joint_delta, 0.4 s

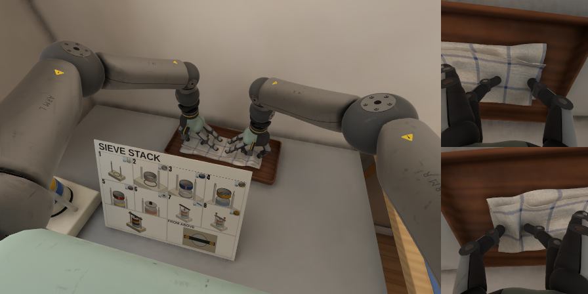R joints 85 -5 -118 50 -65 13 62, 615 8 25, 1 0 -100, 5 100 0, 32, tips 0 -26 145, 23 98 133, 0 24 146, -23 100 132. L joints 90 26 -122 67 -60 12 41, 625 249 26, 0 0 -100, 6 100 0, 46, tips 0 32 145, 23 -100 132, 0 -32 146, -23 -102 129. Torso joints 748. Base. Camera 128 19 687, 59 14 -80, 24 -97 0

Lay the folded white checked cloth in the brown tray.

R500508500508499497499488t500500500i500503497m500497499r500500500 L499505499497501503494504t500503500i500496497m500499500r500499499 B500500500
